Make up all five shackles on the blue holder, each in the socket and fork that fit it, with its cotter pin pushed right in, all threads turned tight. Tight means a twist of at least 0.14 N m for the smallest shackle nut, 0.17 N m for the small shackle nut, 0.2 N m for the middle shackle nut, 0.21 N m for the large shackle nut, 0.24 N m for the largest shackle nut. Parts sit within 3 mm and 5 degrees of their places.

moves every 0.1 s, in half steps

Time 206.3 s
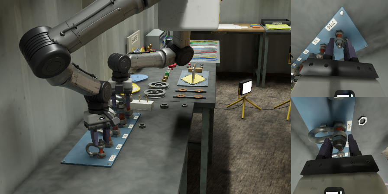C518 R467623612500600500600500506045e531575663 L454631540500600500416500446029e434541474

R502500500500382500500 L500500500500386500500
R500500500500380500500 L500500500500384500500
R500500500498380500500e450462543 L500500500500384500500
R500500500498382500500 L500500500500384500500
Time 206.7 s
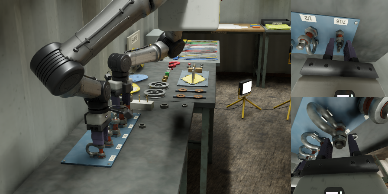C518 R467623612500600500568500573045e521568673 L454631540501600500473500404029e443550467

R500500500500382500500 L500500500500384500500
R500500500500382500500 L502500500500386502500
R500500500500380500500 L500500500500386502500e540532486
R500498502500380498500 L500500500500384500500
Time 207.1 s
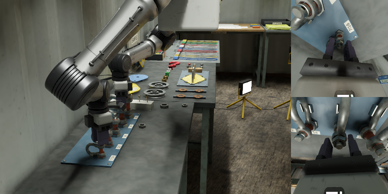C518 R468623612500600500477500597045e513561679 L455631540500600500563500422029e452557463

R500498500500380500500 L500500500500384500500
R500500500500380500500e456466515 L502502500500384500500
R502500500500382500500 L502502502500384500500
R498498500500382500500 L498500500500384500500
